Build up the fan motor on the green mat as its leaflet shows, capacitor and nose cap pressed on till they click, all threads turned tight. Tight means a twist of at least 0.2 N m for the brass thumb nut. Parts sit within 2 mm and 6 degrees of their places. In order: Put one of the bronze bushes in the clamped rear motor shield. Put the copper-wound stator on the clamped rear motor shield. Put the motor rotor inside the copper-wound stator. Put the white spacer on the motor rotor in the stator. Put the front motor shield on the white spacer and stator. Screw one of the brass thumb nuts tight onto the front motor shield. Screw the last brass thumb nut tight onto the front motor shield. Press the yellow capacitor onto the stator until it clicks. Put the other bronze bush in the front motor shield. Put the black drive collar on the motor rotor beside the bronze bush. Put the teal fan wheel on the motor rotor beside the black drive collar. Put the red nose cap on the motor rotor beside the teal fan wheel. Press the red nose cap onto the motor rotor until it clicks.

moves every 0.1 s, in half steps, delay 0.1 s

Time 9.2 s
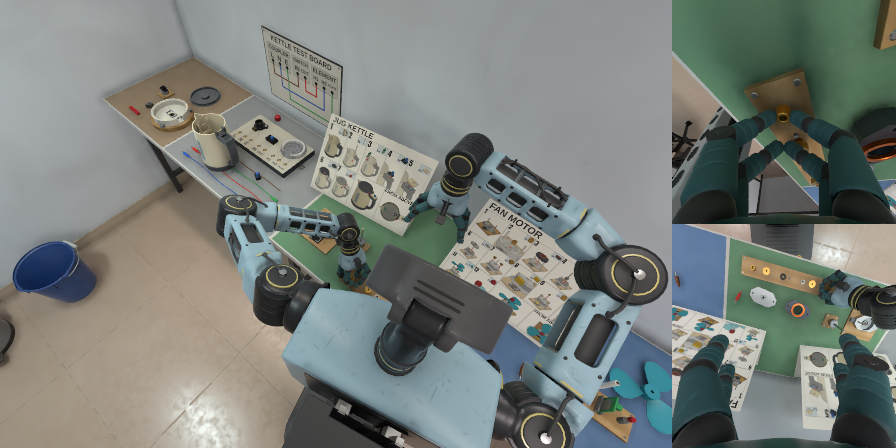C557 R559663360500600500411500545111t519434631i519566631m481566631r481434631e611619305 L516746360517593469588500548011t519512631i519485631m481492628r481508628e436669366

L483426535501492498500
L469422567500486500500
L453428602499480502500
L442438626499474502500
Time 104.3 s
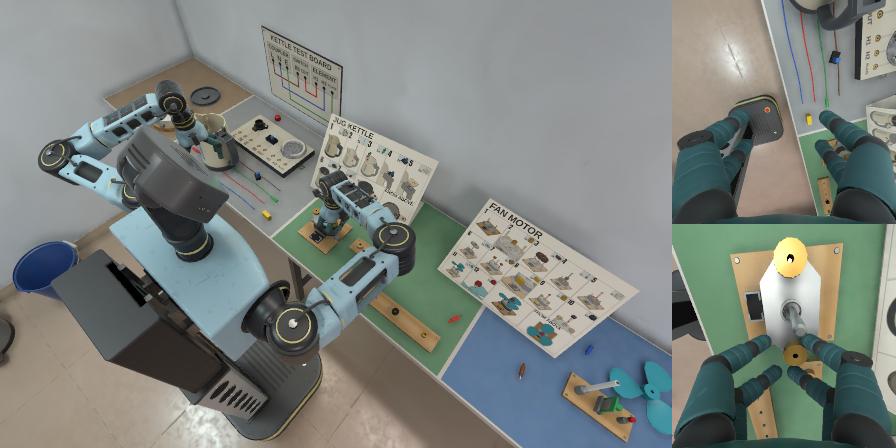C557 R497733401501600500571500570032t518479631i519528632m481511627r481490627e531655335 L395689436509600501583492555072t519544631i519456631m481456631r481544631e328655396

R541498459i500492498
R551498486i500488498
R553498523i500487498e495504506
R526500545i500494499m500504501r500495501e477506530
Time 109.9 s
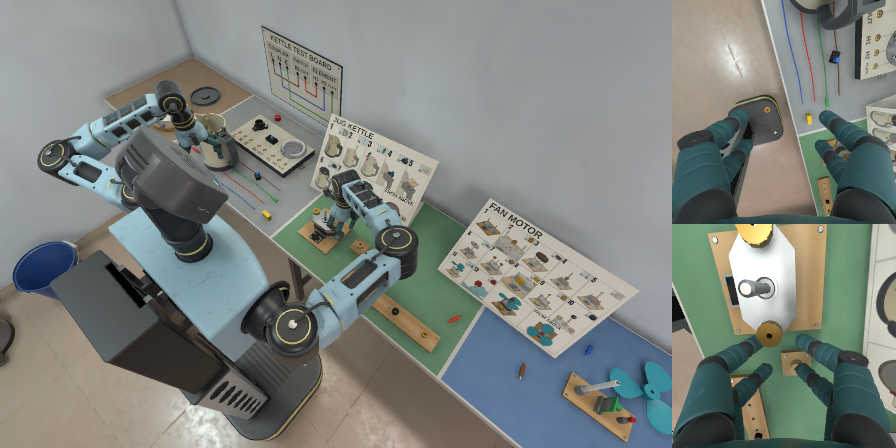C557 R504733404500600499571501571034t518470633i519520631m481521631r481479631e528656337 L395688436509600502583492555072t519544631i519456631m481456631r481544631e328655396

R448500476t501510497i500501500e500490500 Le502500504
R474500452t500504499e520488480
R509496449t500501500e529488469
R532498451t500499501
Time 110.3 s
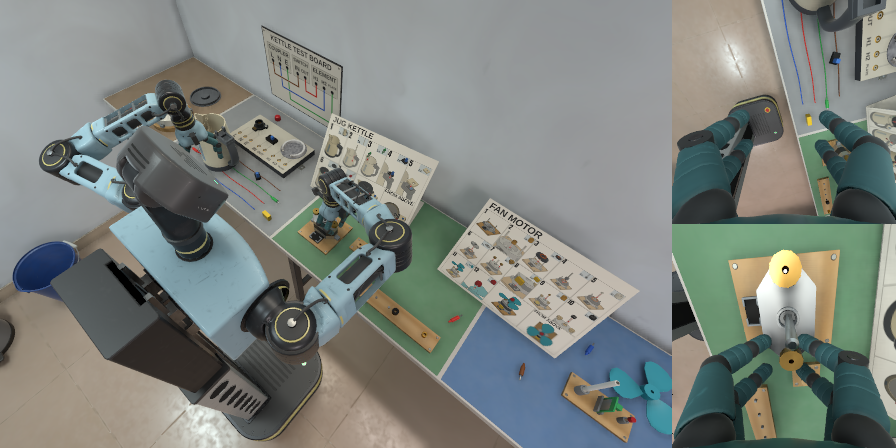C557 R497733402500600500571500571027t519480630i519523632m481521631r481479631e530654336 L395689437509600501583492555072t519544631i519456631m481456631r481544631e328655397

R541500456i500494499
R549500485t500499500i500488498
R551498522i500488498
R527500543i500495499
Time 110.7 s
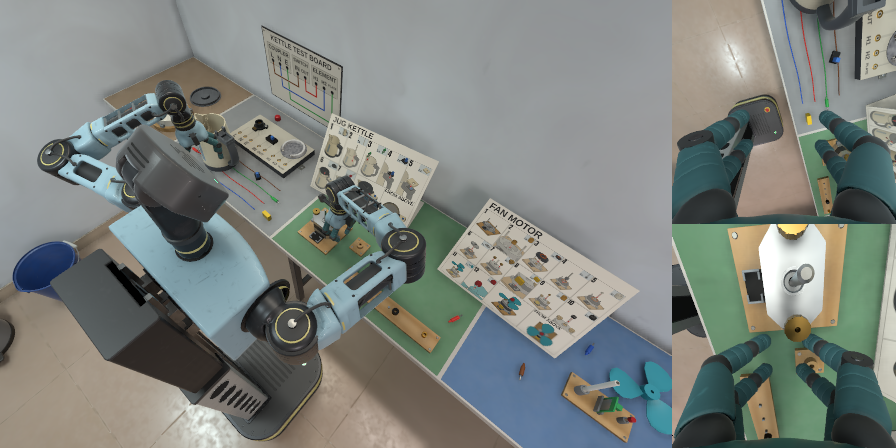C557 R505733397500600500571500570027t519479631i519523631m481521631r481479631e534654331 L395688436509600502583492555072t519544631i519456631m481456631r481544631e328655396

R492500547i500499500
R469498541i500502500
R460498543
R473500535t501509499
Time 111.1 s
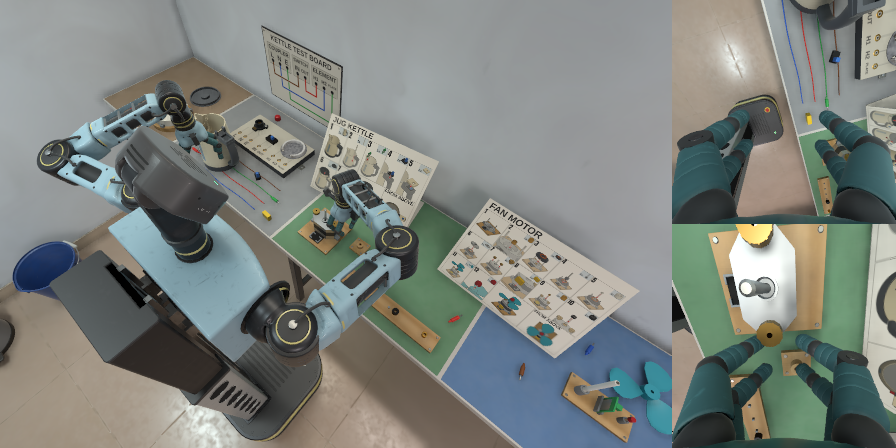C557 R504733404500600499571501571034t518470632i519521631m481521631r481479631e528656337 L395688436509600502583492555072t519544631i519456631m481456631r481544631e328655396

Rt501510498
Rt501507499
Rt500502499
Rt500499500
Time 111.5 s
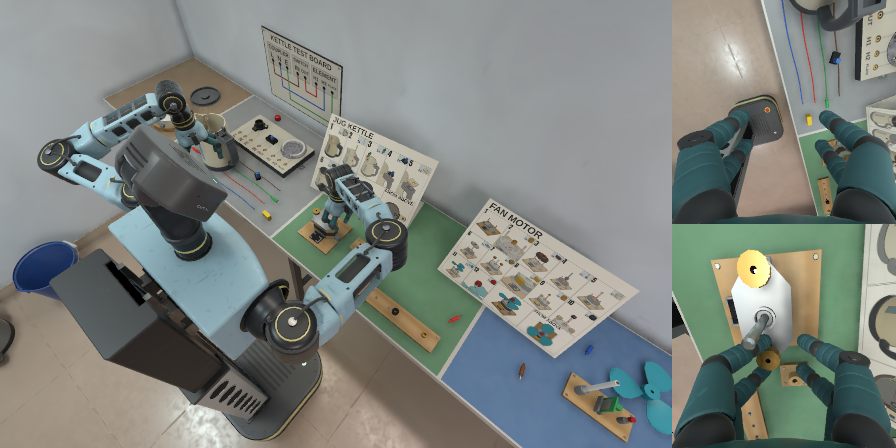C557 R502733408500600499571501570024t519481631i519522631m481521631r481477631e527657339 L395688436509600501583492555072t519544631i519456631m481456631r481544631e328655396

Rt499497500
Rr500501499
R487498485t500498501e503492500
R465498463r500502499e511484488
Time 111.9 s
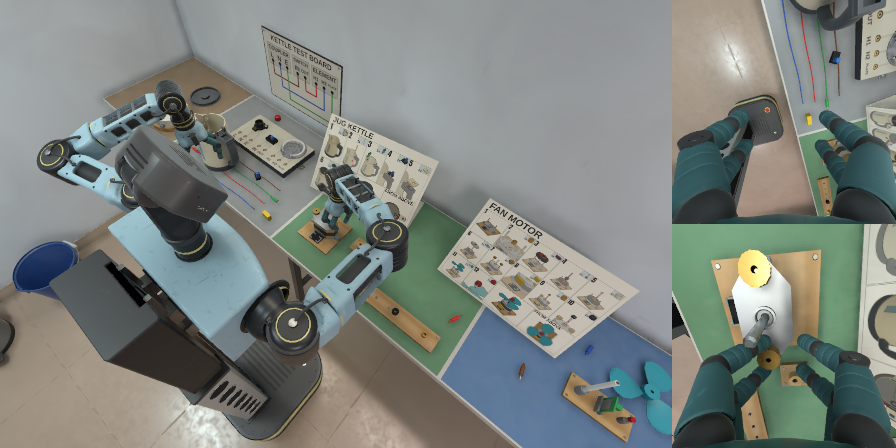C557 R502733408500600500571500570027t518479631i519522631m481521631r481478631e527656339 L395688436509600501583492555072t519544631i519456631m481456631r481544631e328655396

R464498448 Le502504504
R492498448t500501500r500500501
R521500453e529494469
R540500455r500499500e531490463
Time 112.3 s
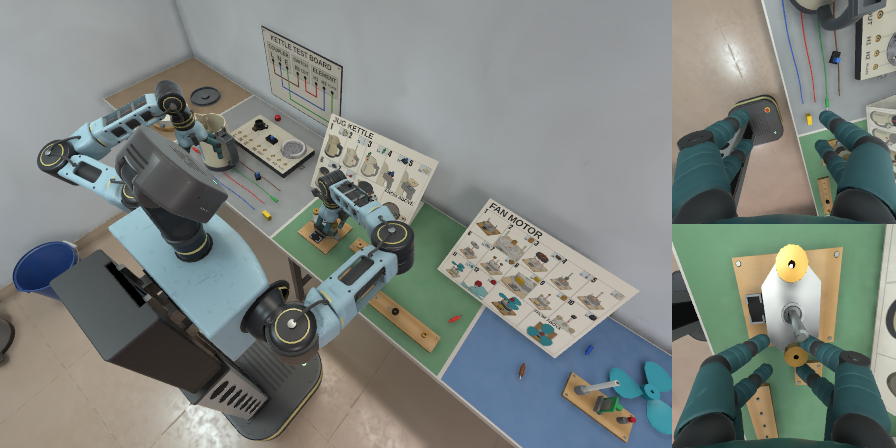C557 R497733401500600501571499571033t519478631i519528632m481521631r481479631e531654335 L395689436509600501583492555072t519544631i519456631m481456631r481544631e328656397

R549502469i500490499e523492470
R556500502i500486498
R542498534i500491499
R508500546i500498499
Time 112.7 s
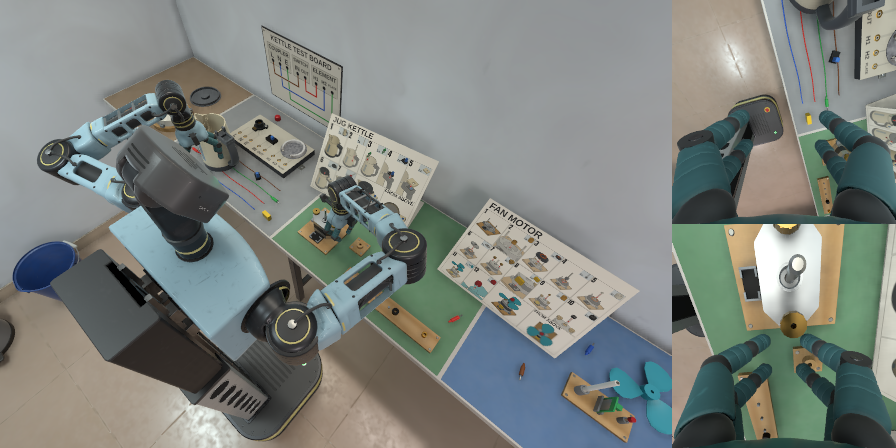C557 R506733398500600500571500570026t519479631i519521631m481521631r481478631e533654332 L395688436509600502583492555072t519544631i519456631m481456631r481544631e328655396

R479500544i500501500
R463498542i500502500
R455498526
R446500492t501510498
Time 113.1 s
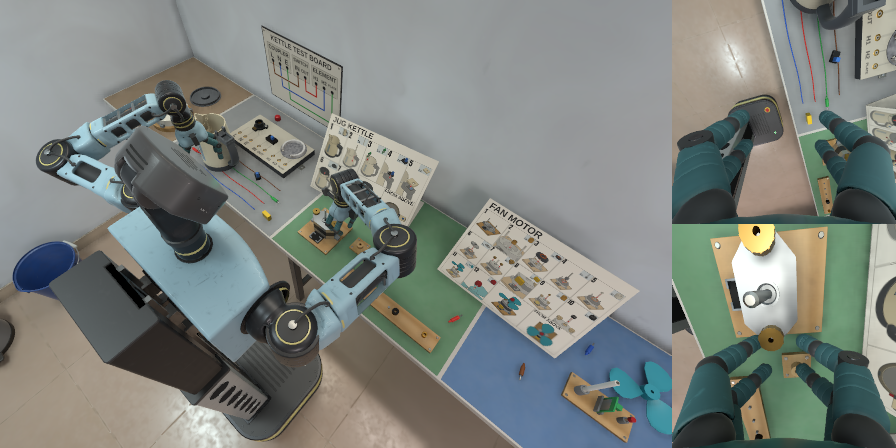C557 R503733405500600499571501571033t518471633i519521631m481521631r481478631e528656338 L395688436509600502583492555072t519544631i519456631m481456631r481544631e328655396

R459500461t501508498
R492498448t500502499e526484472
R523498450t500499500 Le502508504
R536500452
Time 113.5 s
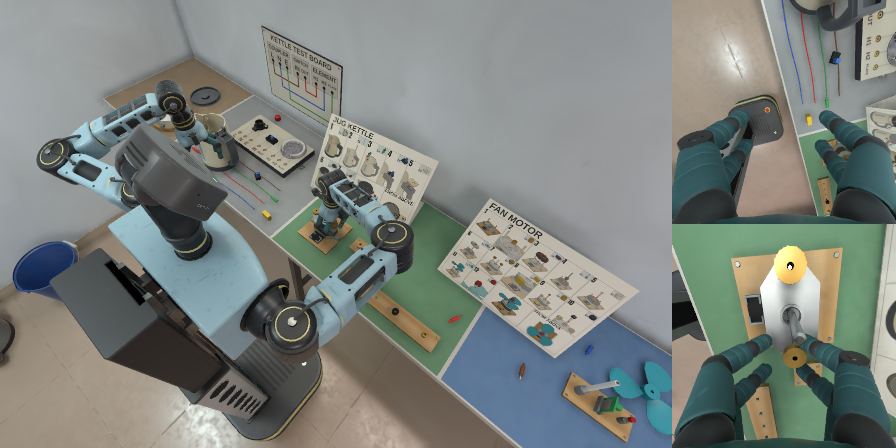C557 R498733401500600501571499571030t519480630i519527632m481521631r481478631e531654335 L395688436509600501583492555072t519544631i519456631m481456631r481544631e328655396

R546500470i500490498e522494474
R554498506i500487498
R543498535
R508500546i500498500
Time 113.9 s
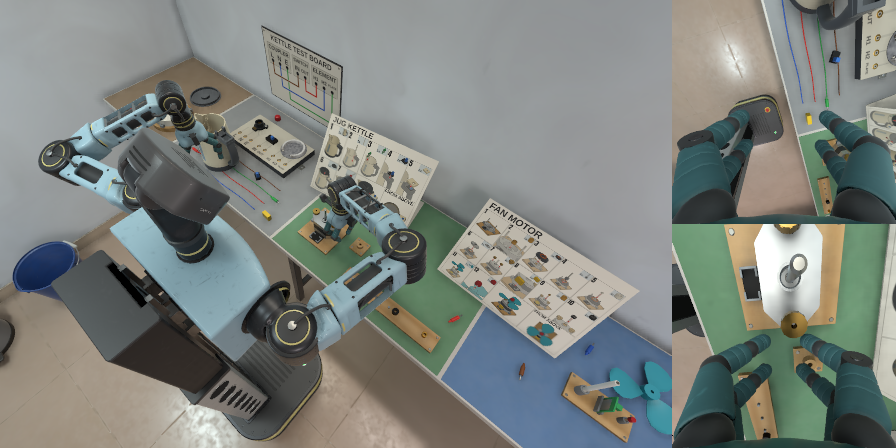C557 R506733398500600500571500570026t519479631i519521631m481521631r481478631e533654332 L395688436509600502583492555072t519544631i519456631m481456631r481544631e328656397

R480500543i500501500
R463498542
R452498526t501507499
R445500493t501511498
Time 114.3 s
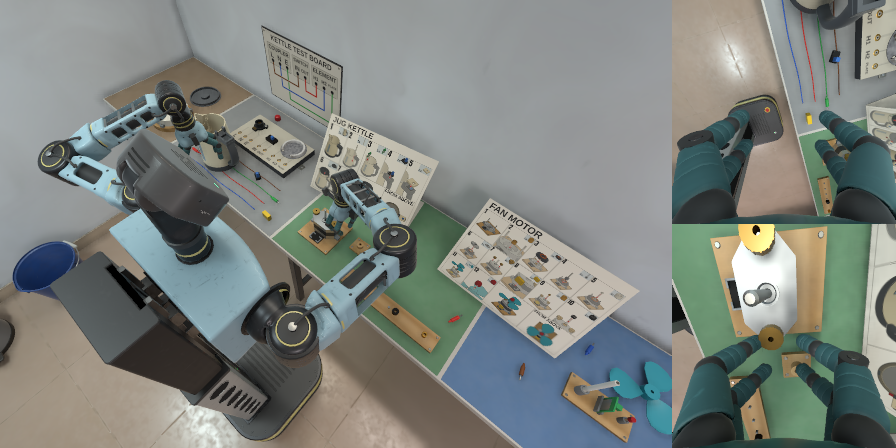C557 R503733405500600499571501571034t518471632i519521631m481521631r481478631e528656338 L395688435509600502583492555072t519544631i519456631m481456631r481544631e328656397

R459500461t501509498
R492498448t500501500e525484474
R523498450
R536500452
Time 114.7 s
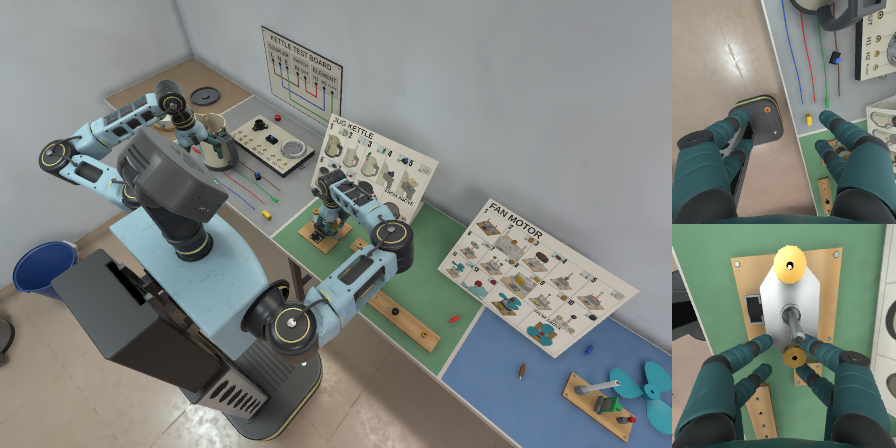C557 R497733401500600501571499571030t519480630i519527632m481521631r481478631e531654335 L395688436509600501583492555072t519544631i519456631m481456631r481544631e328655396

R546500470i500490498
R554500506t500499500i500487498
R542498537
R510500546i500498500
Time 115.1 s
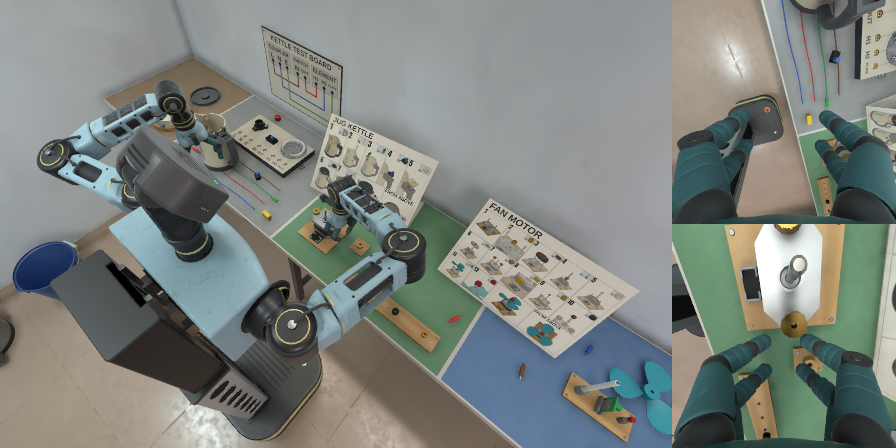C557 R506733398500600500571500570026t518479631i519521631m481521631r481478631e533654332 L395688436509600502583492555072t519544631i519456631m481456631r481544631e328655396

R479500541i500501500
R464498541
R452498526t501506499
R445500493t502510498e491490508
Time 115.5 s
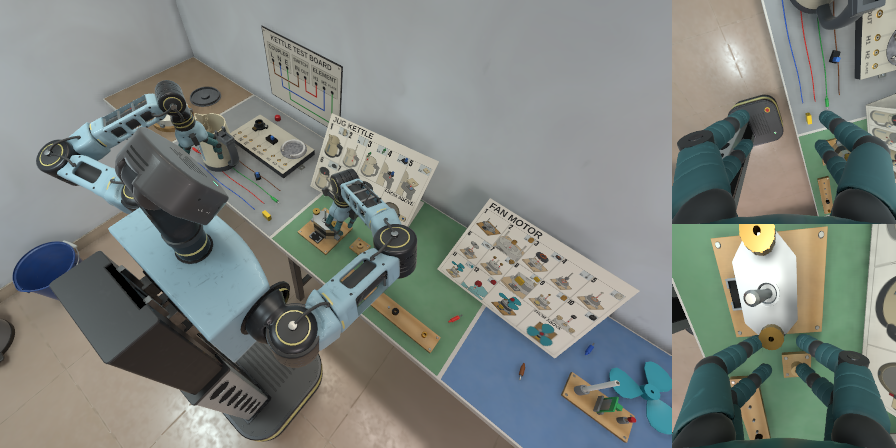C557 R503733405500600499571501571034t518471632i519521631m481521631r481478631e528656338 L395688435509600502583492555072t519544631i519456631m481456631r481544631e328655396

R459502461t501509498 Le500502500
R492500448t500502500
R522498451t500499500
R539498452t500498501i500498500
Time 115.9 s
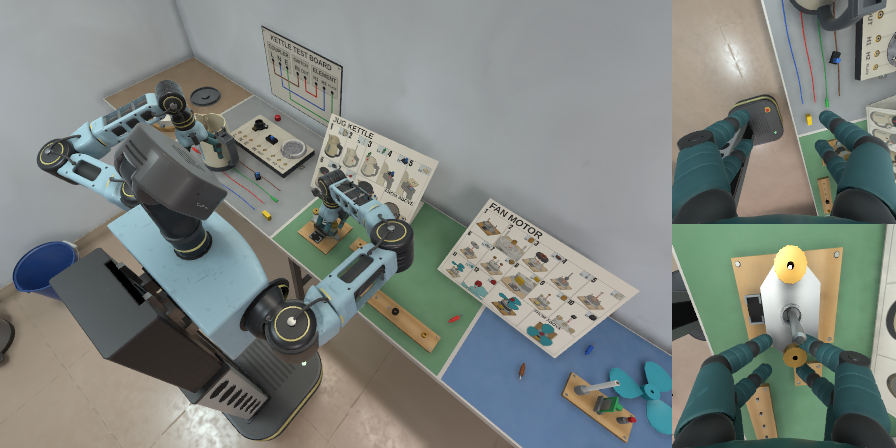C557 R497733401500600501571499571030t519480630i519527632m481521631r481478631e531654335 L395689436509600501583492555072t519544631i519456631m481456631r481544631e328655396

R547500468i500491499
R556500502i500487498
R542500534
R508500546i500498500
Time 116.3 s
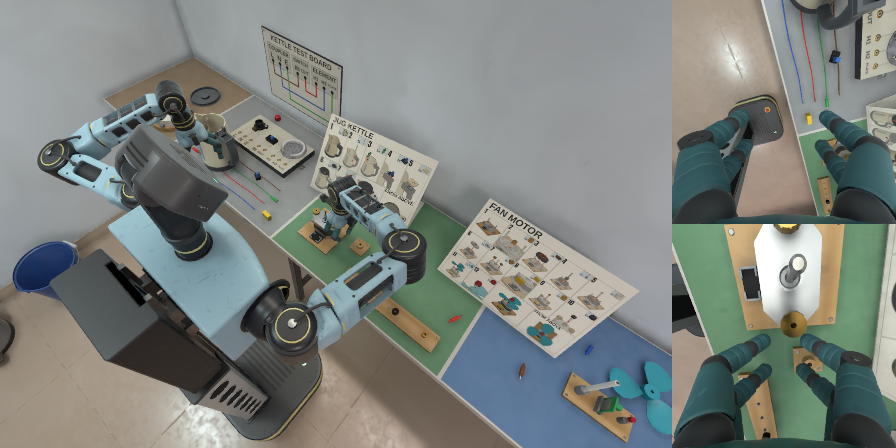C557 R506733398500600500571500570026t519479631i519522631m481521631r481478631e533654332 L395688436509600502583492555072t519544631i519456631m481456631r481544631e328655396

R478500546
R463498542
R452498526i500501500e473500529
R442498496t502510498e491488508
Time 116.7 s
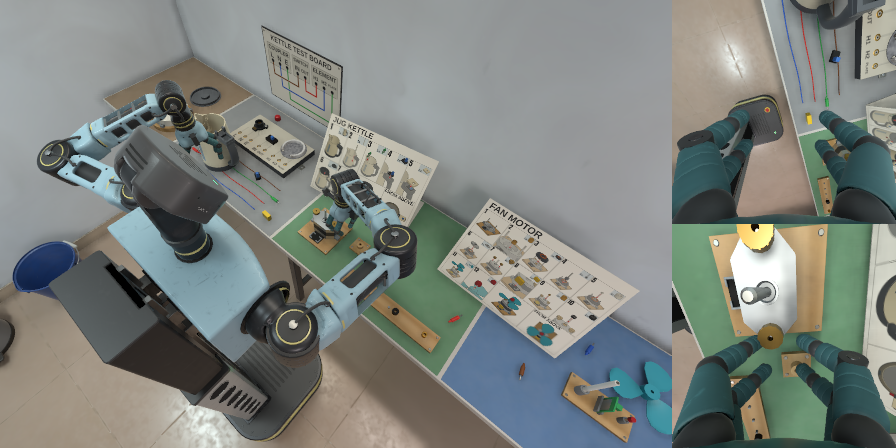C557 R503733405500600499570501571034t518471633i519521631m481521631r481478631e528656338 L395688435509600502583492555072t519544631i519456631m481456631r481544631e328655396

R458500463t501509498
R490496450t500502499
R523498450t500499500
R539498452
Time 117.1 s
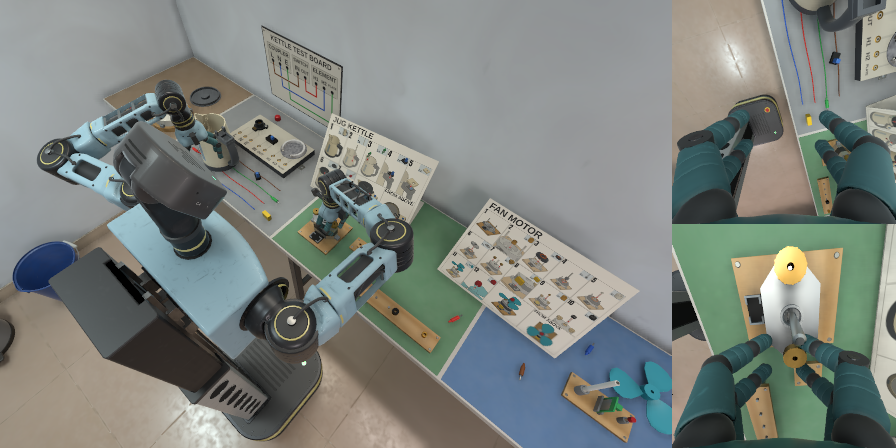C557 R497733401500600501571499571030t519480631i519527632m481521631r481478631e531654335 L395689436509600501583492555072t519544631i519456631m481456631r481544631e328655396

R550502468i500491498
R555500504i500487498
R541498536
R508498546i500498500
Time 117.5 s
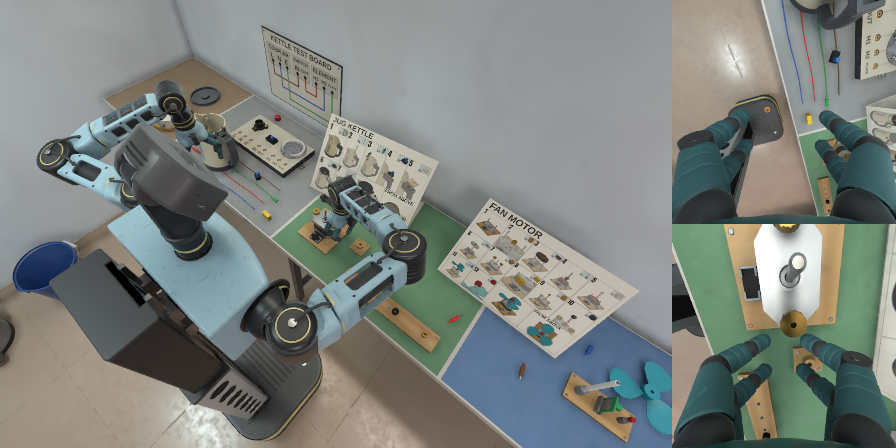C557 R506733398500600500571500570026t519479631i519522631m481521631r481478631e533654332 L395688436509600502583492555072t519544631i519456631m481456631r481544631e328655396

R479500544i500501500
R463498542t500501500e463504542
R451498528t501506499e471500531
R444498495t501510498e490494513
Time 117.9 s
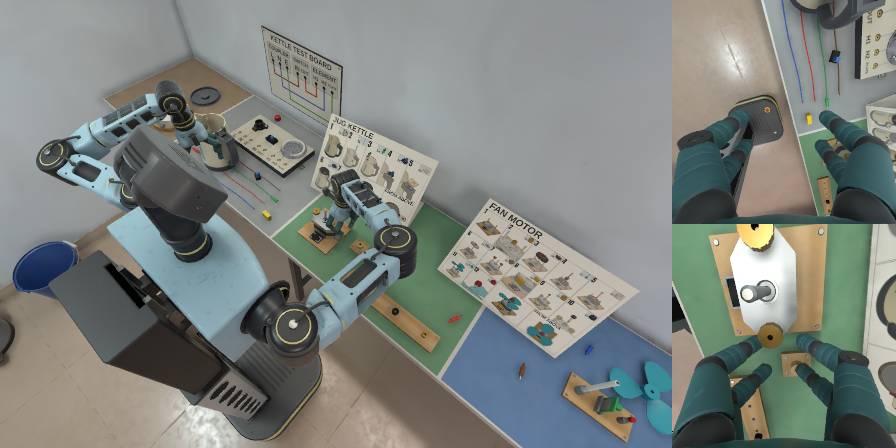C557 R503733405500600499571501571034t518471632i519521631m481521631r481478631e528655338 L395688435509600502583492555072t519544631i519456631m481456631r481544631e328656397

R458498463t501509498e513488490 Le498494499
R492498448t500502500e526486472
R523498450t500499500
R538500451t500498501
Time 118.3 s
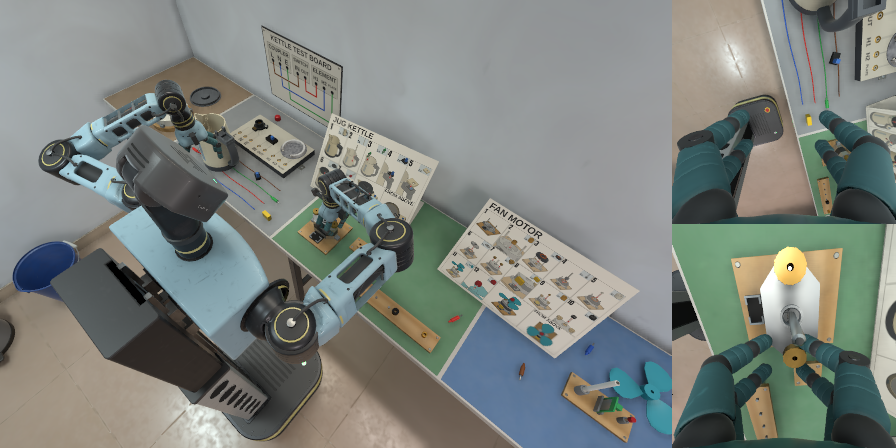C557 R497733401500600501571499571030t519480631i519527632m481521631r481478631e531653335 L395688436509600501583492555072t519544631i519456631m481456631r481544631e328655396

R547502468i500490498
R554498506i500487498
R542498537
R509500547i500498500
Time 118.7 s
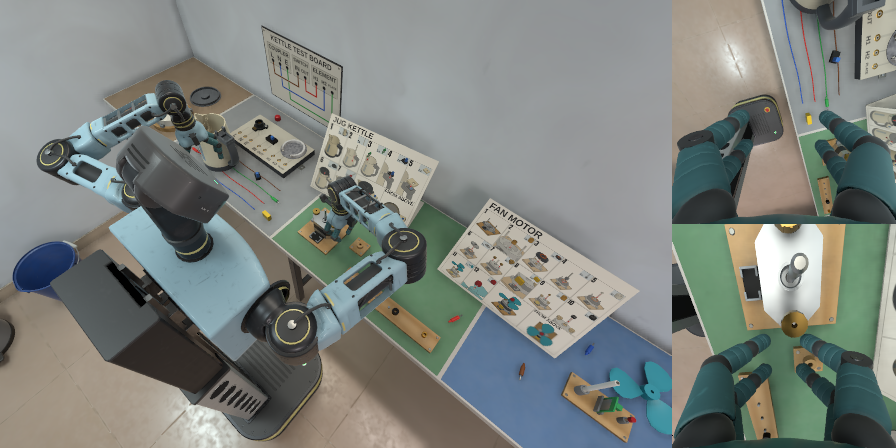C557 R506733398500600500571500570026t519479631i519521631m481521631r481478631e533654332 L395688436509600502583492555072t519544631i519456631m481456631r481544631e328655396

R477500543i500501500
R464498541
R466498525t501506498
R482500491t502510497e504490495
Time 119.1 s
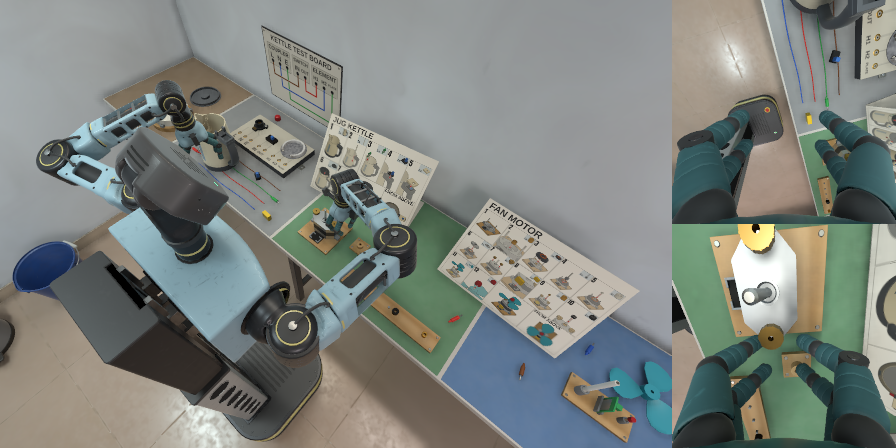C557 R503733405500600499571501571034t518471633i519521631m481521631r481478631e528656338 L395688435509600502583492555072t519544631i519456631m481456631r481544631e328655396

R500502470503478500500t501510497e521488483 Le502504501
R511500476502436501500t500507498e516490482
R512500494500398500500t500505499
R509498512500378500500t500503500
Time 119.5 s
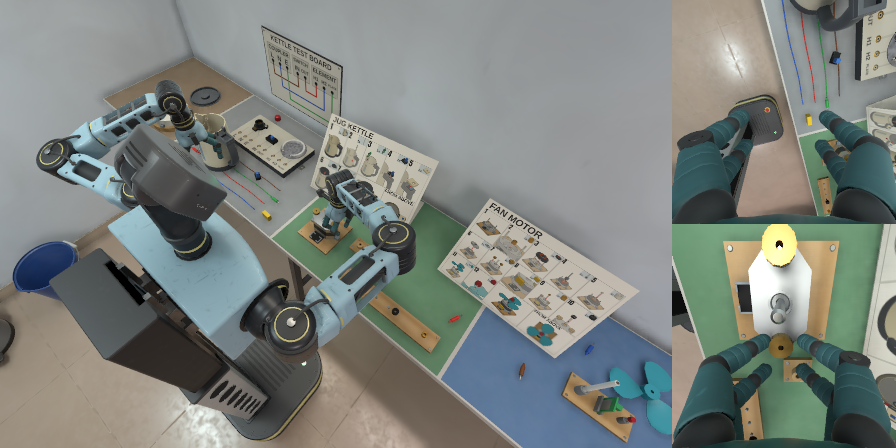C557 R503733403500600500554500584025t519480630i519522631m481521631r481478631e530654336 L395688436509600502583492555072t519544631i519456631m481456631r481544631e328655396

R503500515500396500500
R501500508500438500500
Rt499500500
Rt499500500
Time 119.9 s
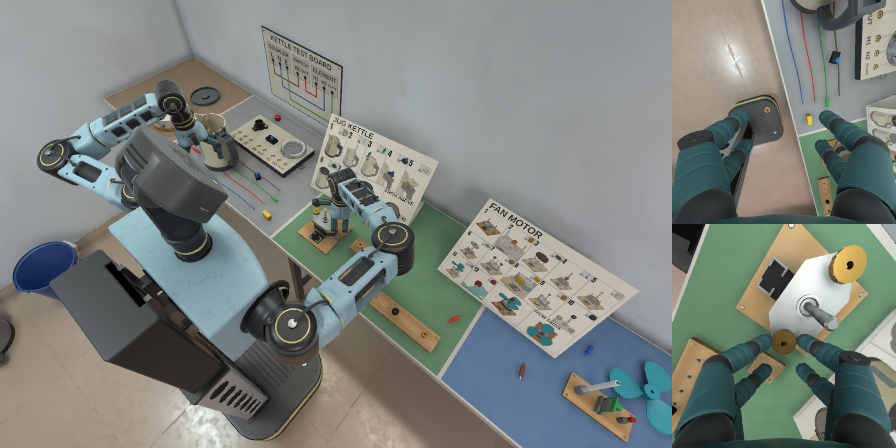C557 R503733405500600500502500600024t519481630i519522631m481521631r481478631e529656336 L395689436509600501583492555072t519544631i519456631m481456631r481544631e328655396

hold
Rt500499501
Rt500504500i500496500m500496500r500504500
Rt500504500
Rt500502500i500496500m500496500r500504500
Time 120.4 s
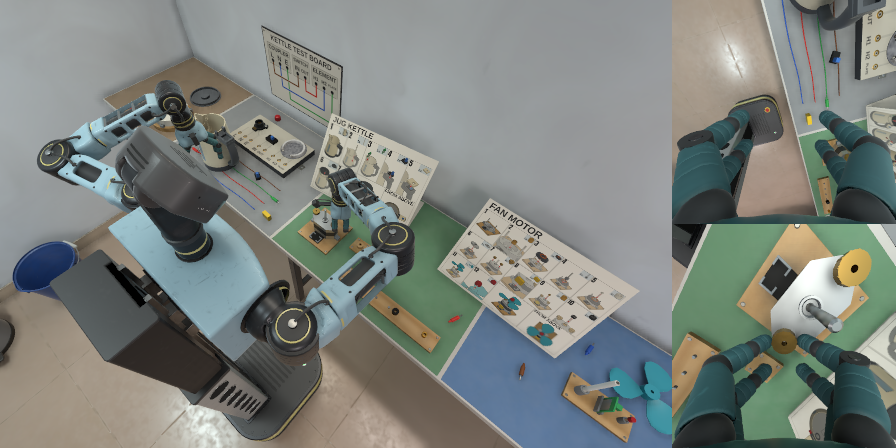C557 R503733405500600500501500600022t518482631i519520631m481520631r481480631e529656336 L395688436509600501583492555072t519544631i519456631m481456631r481544631e328655396

R501498498t500499500i500501500m500496500r500504500
Rm500496500r500504500
Rm500496500r500504500
Rm500496500r500504500
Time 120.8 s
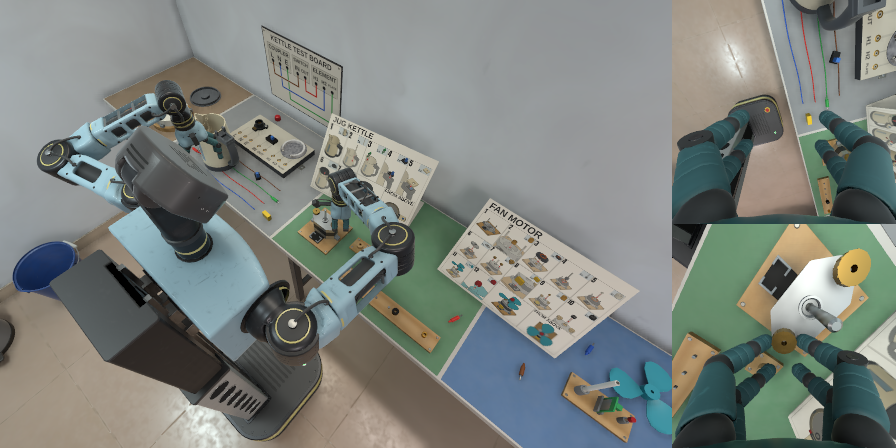C557 R504733405500600500501500600023t518481631i519520631m481515631r481484631e529656337 L395688436509600501583492555072t519544631i519456631m481456631r481544631e328655396

Rm500496500r500504500
Rm500496500r500504500
Rm500496500r500504500
Rm500496500r500504500
Rm500496500r500504500
Rm500501500r500504500
Rr500504500
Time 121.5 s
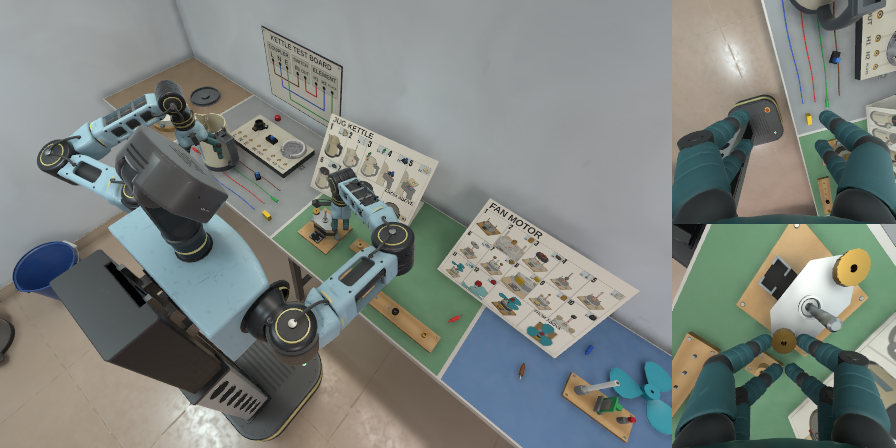C557 R504733405500600500501500600024t518481631i519521631m481508631r481493631e529656337 L395688436509600501583492555072t519544631i519456631m481456631r481544631e328655396

Rt500505498i500493498m500493497r500506497
Rt500516494i500477491m500477488r500520488
Rt500525488i500465480m500465476r500531477
Rt500526486i500462477m500464472r500533473
Rr500533473
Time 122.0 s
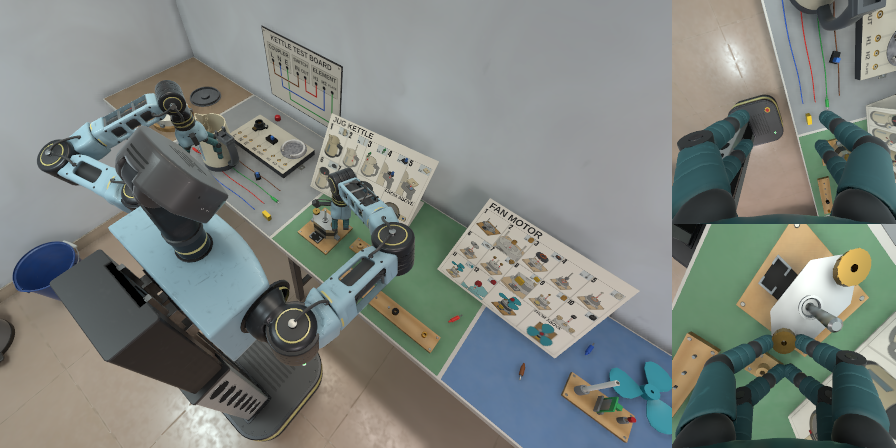C557 R504734405500600500501500600017t518484630i519517630m481505630r481496629e529656336 L395688436509600502583492555072t519544631i519456631m481456631r481544631e328655396

hold
Rt500525487r500533474
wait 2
R499498494500518500500
R499498492500536500500e502494497
R498498489500550500500
R498498489500554500500
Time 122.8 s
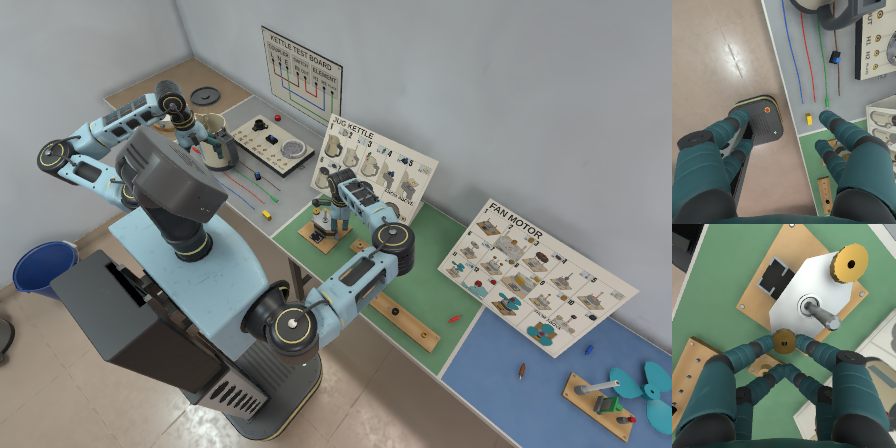C557 R503734404500600500513500599017t518484630i519517630m481505630r481496629e530655336 L395688436509600501583492555072t519544631i519456631m481456631r481544631e328655396

R498498489500556500500
R497498490500554500500
R497498490500554500500e501494498
R497498490500552500500e501492498
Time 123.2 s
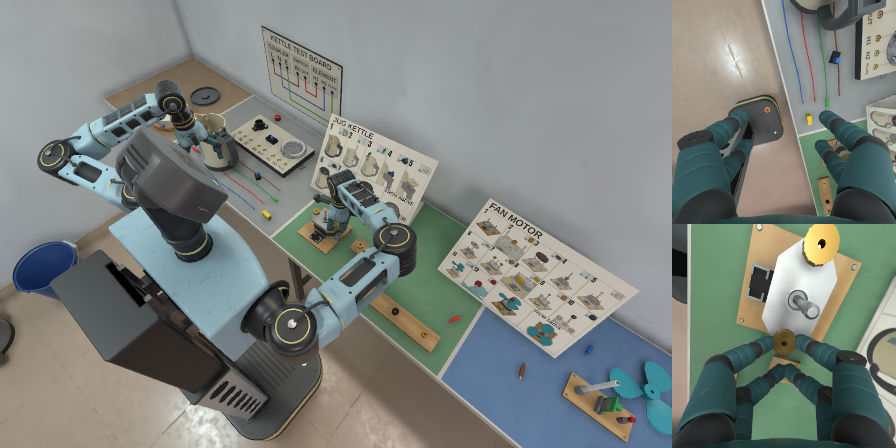C557 R503734403500600500545500589017t517484630i519517630m481505630r481496629e530655335 L395688436509600502583492555072t519544631i519456631m481456631r481544631e328655396

R498498493500538500500
hold
hold
hold
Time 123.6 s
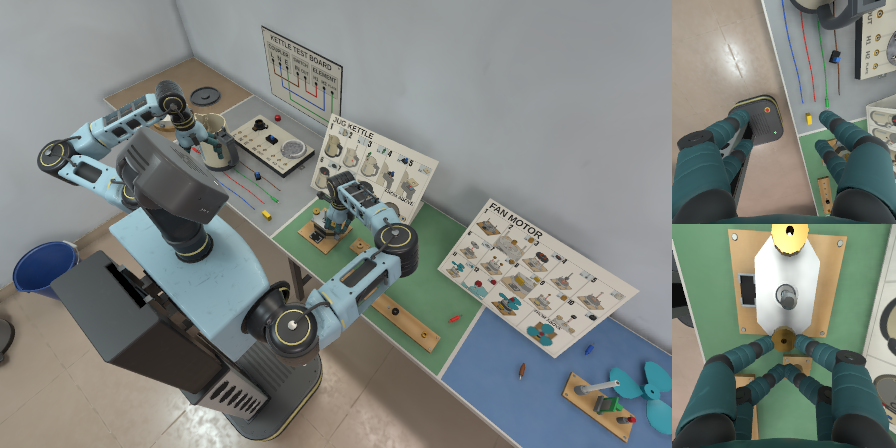C557 R503734402501600500562500578016t517484630i519517630m481505630r481496629e531654335 L395688436509600502583492555072t519544631i519456631m481456631r481544631e328655396

hold
R496498499502510501500
R494498498502520501500
R494498498502526501500
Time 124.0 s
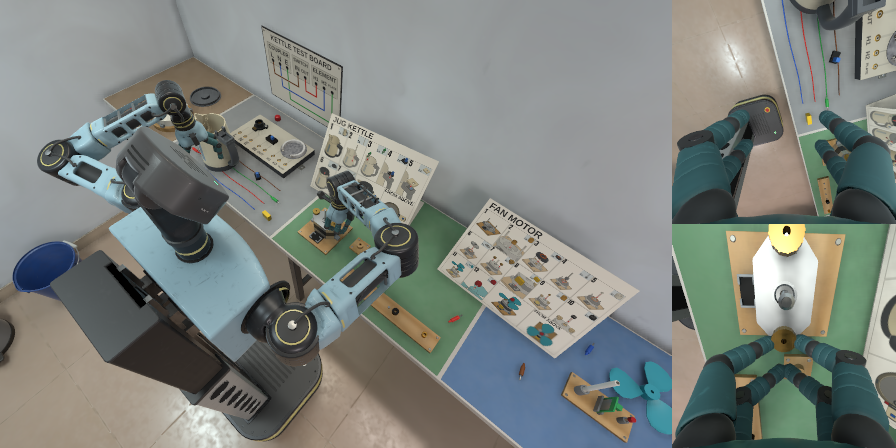C557 R503734402500600500566500575016t517484630i519517630m481505630r481496629e531654335 L395688436509600502583492555072t519544631i519456631m481456631r481544631e328655396

R494498498500528500500i499463477
R492498497500528500500i499463477
R491498498500530500500t502525488i499464477
R491498498502530501500i498463477
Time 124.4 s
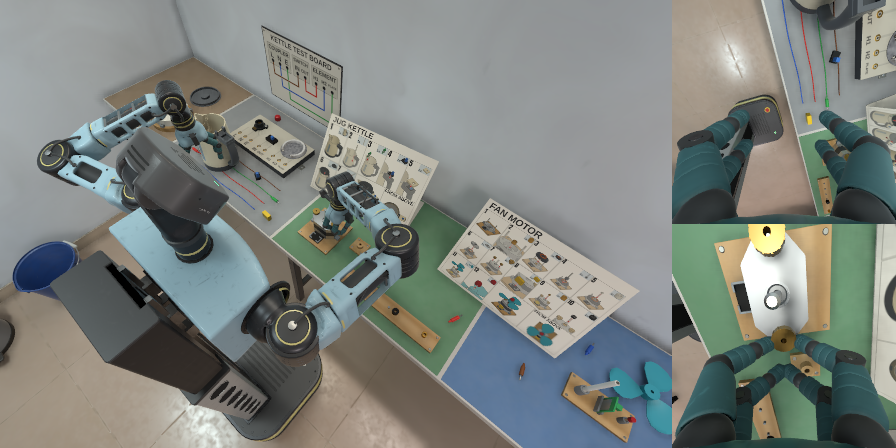C557 R502734401501600500578500563016t517484630i519517630m481505630r481496629e531654335 L395688436509600502583492555072t519544631i519456631m481456631r481544631e328655396

R493498500502530501500i498463477
R493498500502528501500i498463477
R493498500500528500500i498463477
R494498501500520500500i498464477
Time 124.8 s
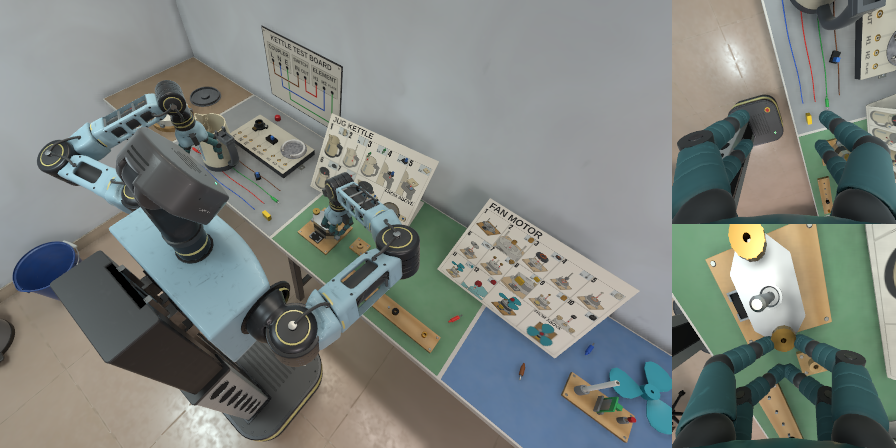C557 R502734400500600500586500551016t517484630i519517630m481505630r481496629e531654334 L395688436509600502583492555072t519544631i519456631m481456631r481544631e328655396

Ri498463477
Ri498463477
Ri498463477
Rt502524488i498464477
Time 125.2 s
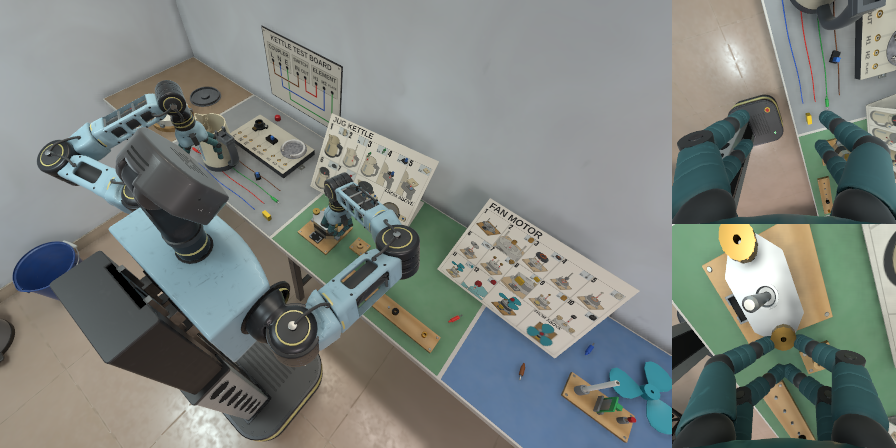C557 R502734400501600499590500545015t517484630i519516630m481505630r481496629e531654334 L395688436509600502583492555072t519544631i519456631m481456631r481544631e328655397

R499500502500500500500i497464477
Ri497465477
Ri497465478
Ri497466478
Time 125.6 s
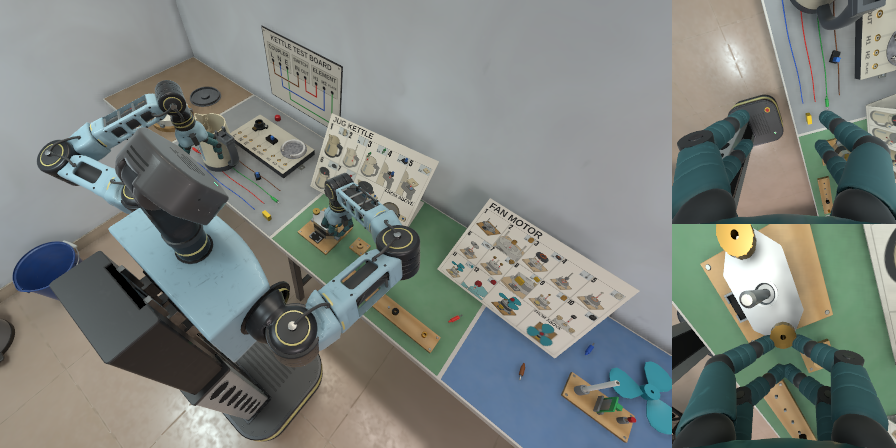C557 R502734399501600499590500544014t518484630i519515630m481505630r481496629e531654334 L395688436509600502583492555072t519544631i519456631m481456631r481544631e328655397

Rt501521490i498470482m500469478r500529479
Rt500509497i499486495m500486493r500513493
Rt500499500i500501500m500501500r500499500
Rt500497500i500503500m500504500r500496500
Rt500496500i500504500m500506500r500494500
R497500500t500495500i500506500m500514500r500486500
Rt501494501i500506501r500486501
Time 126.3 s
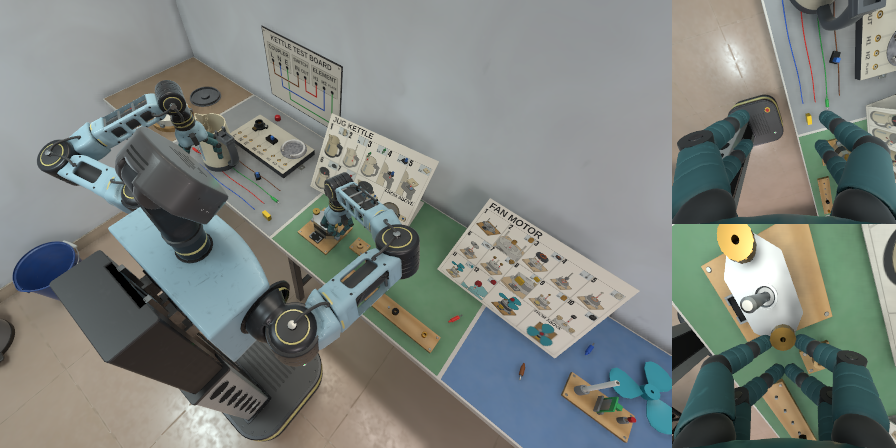C557 R501734400501600499590500544023t518480630i519519630m481510630r481491630e531654335 L395688436509600501583492555072t519544631i519456631m481456631r481544631e328655396

Rt501496501i500504501m500510501
Rt500501501i500500501
Rt500503500
hold
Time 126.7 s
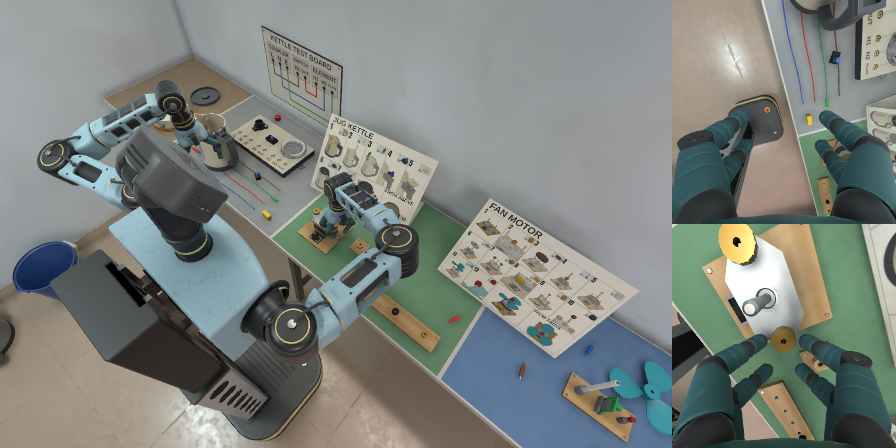C557 R501734400501600499590500544031t519476631i519523631m481521631r481479631e531654334 L395688436509600502583492555072t519544631i519456631m481456631r481544631e328655396

hold
R503498502502464501500
R506496509502436501500
R507496508502440501500
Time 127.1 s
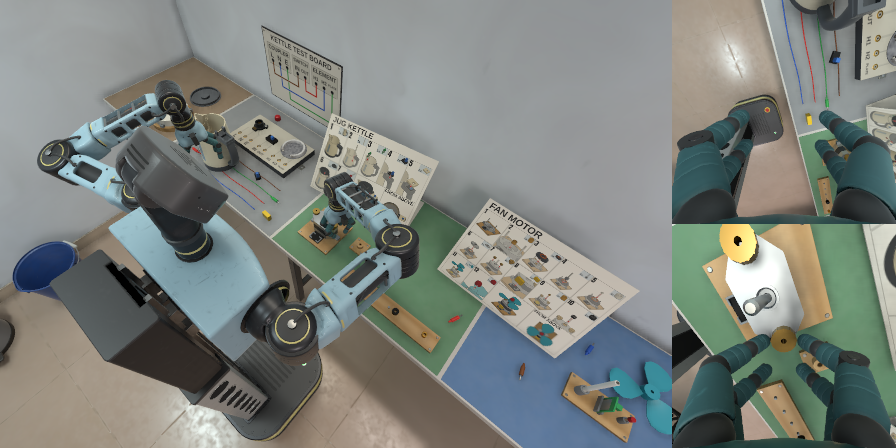C557 R501734401500600500584500554027t519478631i519522631m481522631r481478631e531655334 L395688436509600501583492555072t519544631i519456631m481456631r481544631e328655396

hold
R500498500500490500500
R500500500500490500500
R503500502500456500500
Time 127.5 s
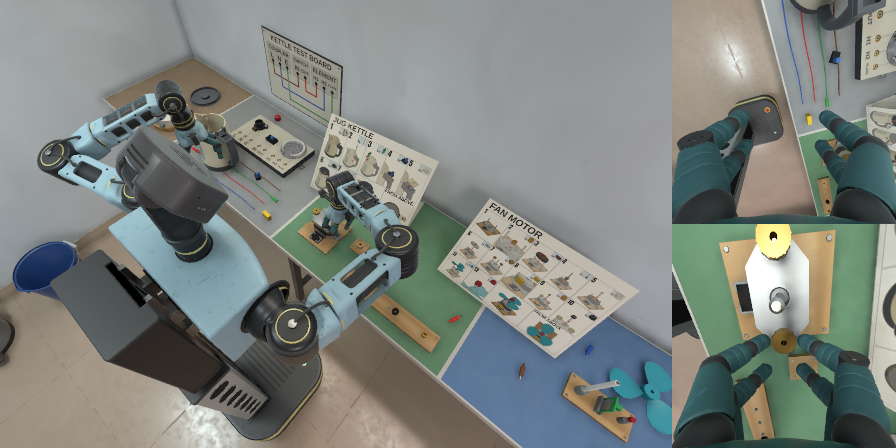C557 R502733402500600500571500570027t519478631i519522631m481522631r481478631e531655335 L395688436509600501583492555072t519544631i519456631m481456631r481544631e328655396

R508498509500416500500e493502510
R509498514500386500500e491500508
R506498515500382500500e490502510
R503498510500416500500e492500507
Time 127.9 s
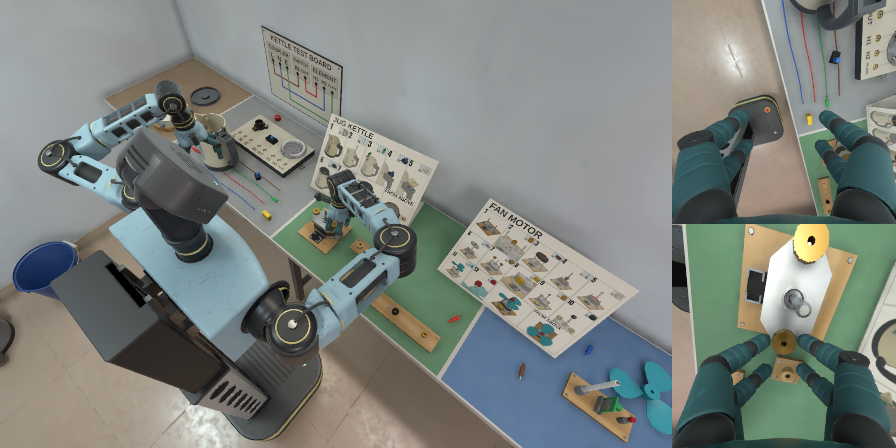C557 R503733404500600500528500596027t519478631i519522631m481522631r481478631e530656336 L395688436509600502583492555072t519544631i519456631m481456631r481544631e328655396

R502500504500456500500
hold
hold
hold
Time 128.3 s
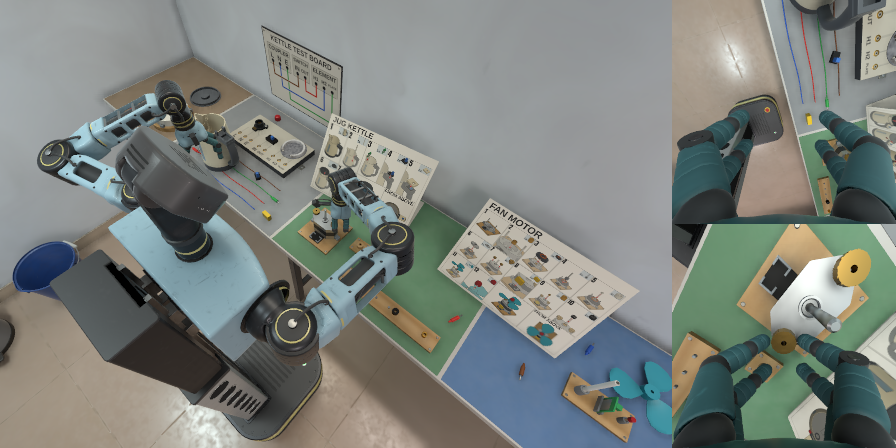C557 R504733405500600499500501600027t519478631i519522631m481522631r481478631e529656337 L395688436509600502583492555072t519544631i519456631m481456631r481544631e328655396

R500498497503502500500
hold
hold
hold
